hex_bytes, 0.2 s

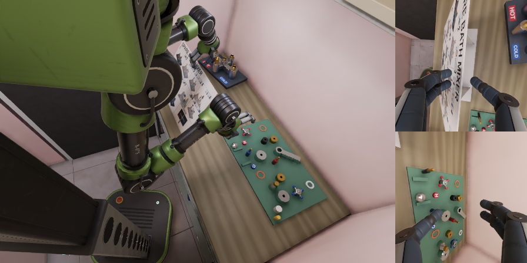R 241 625 459, 70 58 42, 50 -81 30, 70, tips 0 -44 145, 12 43 147, -12 43 147. L 54 549 753, -22 96 19, 91 14 38, 34, tips 0 26 145, 12 -25 147, -12 -25 147. Base. Camera 1671, 7 82 56, 100 -8 0

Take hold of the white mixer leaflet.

8008008008008008007158008008008008008008008008007D67B78B2800800800BB2800800800800800800800800800800800800
